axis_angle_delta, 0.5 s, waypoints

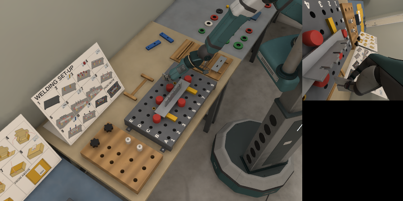R 183 621 967, 53 31 -78, -49 87 1, 0, tips 16 38 124, 17 53 126, 6 45 63. Base. Camera -716 949 2050, 58 -16 -80, -26 -97 0

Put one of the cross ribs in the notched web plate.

position: -4.3 0.5 4.6; rotation: 0.32 -0.08 0.94 4.2; thumb: 0.2 1.2 -0.4; index: 0.1 -1.2 -0.5; middle: 0.0 -0.1 0.1
